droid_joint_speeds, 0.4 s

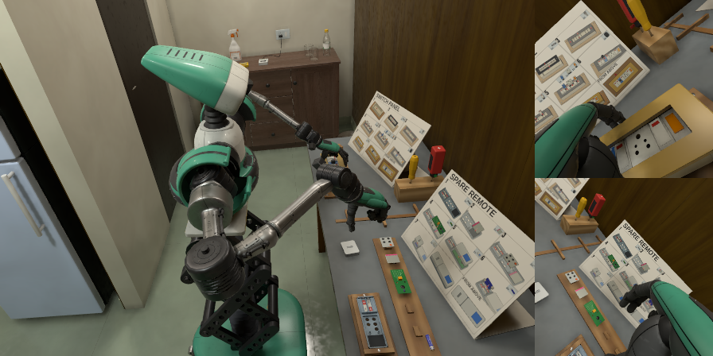R joints 117 87 -102 130 -94 63 -158, 412 -252 316, 1 0 -100, 91 41 1, 66, tips 16 6 125, 23 87 126, 6 87 126, -10 40 66, -21 39 60. L joints 56 93 -89 114 25 -25 69, 422 411 71, 12 0 -99, -99 -4 -12, 86, tips 14 6 124, 24 -94 125, 6 -95 126, -10 -43 56, -22 -42 51. Torso joints 325. Base. Camera 227 -1005 993, -6 83 -56, 99 1 -10

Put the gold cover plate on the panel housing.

[0.00, -0.01, 0.00, -0.01, 0.00, 0.00, 0.00, 0.31, 0.000, 0.000, 0.000, 0.000, 0.000, 0.000, 0.000, 0.000, 0.000, 0.000, 0.000, 0.000, 0.000, 0.000, 0.000, 0.03, -0.10, 0.07, -0.08, 0.42, -0.12, -0.39, 0.26, 0.000, 0.000, 0.000, 0.000, 0.000, 0.000, 0.000, 0.000, 0.000, 0.000, 0.000, 0.000, 0.000, 0.000, 0.000, 0.000, 0.000, 0.000, 0.000]
